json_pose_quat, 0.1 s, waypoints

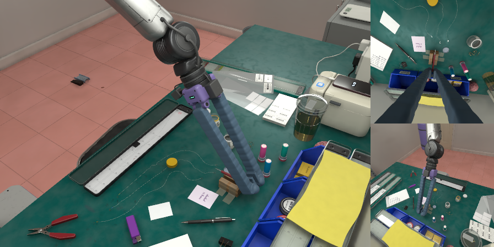R 487 -991 65, -1 -57 -82, 100 -1 0, 5. Camera -65 -1194 767, 60 46 -65, 58 -81 -3
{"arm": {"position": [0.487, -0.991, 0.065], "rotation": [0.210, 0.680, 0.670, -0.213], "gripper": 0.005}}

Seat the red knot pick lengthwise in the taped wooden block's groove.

{"arm": {"position": [0.483, -0.990, 0.060], "rotation": [0.208, 0.686, 0.664, -0.215], "gripper": 0.000}}
